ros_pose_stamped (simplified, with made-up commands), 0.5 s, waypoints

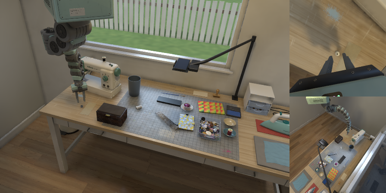R 571 -75 62, 0 0 -100, -6 -100 0, 38. Base. Camera -923 204 1060, 73 -42 -55, -47 -88 4
pose: {position: {x: 0.5705, y: -0.0748, z: 0.0617}, orientation: {x: 1.000, y: -0.031, z: -0.001, w: 0.001}}
gripper: {position: 0.0376}
base: {forward: 0.0000, left: 0.0000, turn_left: 0.000}

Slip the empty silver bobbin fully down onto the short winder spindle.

pose: {position: {x: 0.5704, y: -0.0730, z: 0.0081}, orientation: {x: 1.000, y: -0.031, z: 0.000, w: 0.001}}
base: {forward: -0.0001, left: 0.0000, turn_left: 0.000}
